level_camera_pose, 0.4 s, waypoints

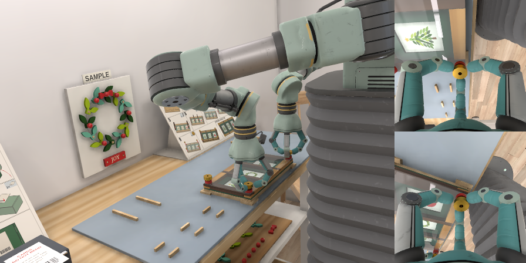R 266 442 1114, 0 100 0, 69 0 -72, 26, tips 0 -22 131, 19 9 132, -17 8 131. L 102 438 892, 0 100 -1, 99 -1 -16, 28, tips 0 22 132, 19 -10 132, -19 -10 133. Base. Camera 492, -3 28 96, 100 9 0
R567610529500600500569500428026t500500500i500500500m500500500 L526610473500600499599499484028t500500500i500500500m500500500 B500500500

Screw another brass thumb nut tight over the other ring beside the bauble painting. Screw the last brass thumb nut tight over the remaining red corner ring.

R566610529500600500598500521025i499499500 L526610473500600500566500575029t500500501
